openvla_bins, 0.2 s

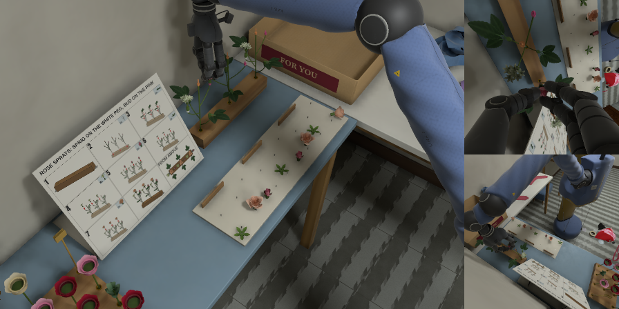R -67 -231 1392, 2 77 64, 50 54 -67, 1, tips 0 -13 177, 15 14 178, -15 6 177. Base. Camera 1183, 0 -62 -78

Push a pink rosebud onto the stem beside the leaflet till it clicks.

128 127 127 128 128 128 1 128 128 128 128 128 128 128 128 128 128 128 128
